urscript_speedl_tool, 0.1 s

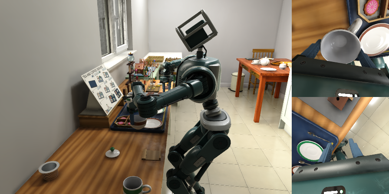R 165 538 1732, 0 100 1, 80 0 60, 49. L -57 557 1199, 0 100 0, 57 0 82, 103. Base. Camera 1411, -1 33 95, 100 2 0

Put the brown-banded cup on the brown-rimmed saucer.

speedl(in_tool([0.000, 0.000, 0.000, 0.00, 0.00, 0.00]), a=5) # right
rq_move(141) # right
speedl(in_tool([0.032, 0.151, 0.000, 0.01, 0.00, 0.70]), a=5) # left
rq_move(38) # left
set_base([0.000, 0.000, 0.00])
